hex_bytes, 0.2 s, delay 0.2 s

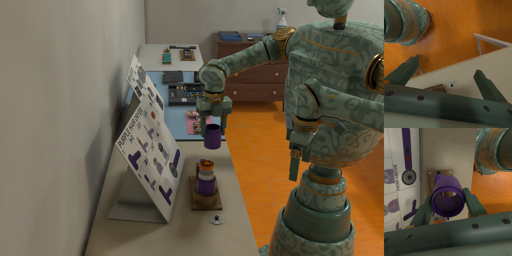R 83 586 1244, 0 100 1, 97 0 26, 58. L 311 557 969, 0 100 0, -50 0 -86, 110. Base. Camera 780, 1 42 91, 100 -2 0

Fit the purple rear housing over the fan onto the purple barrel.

6296B67637FE7DF635847800800800800800800000800800800
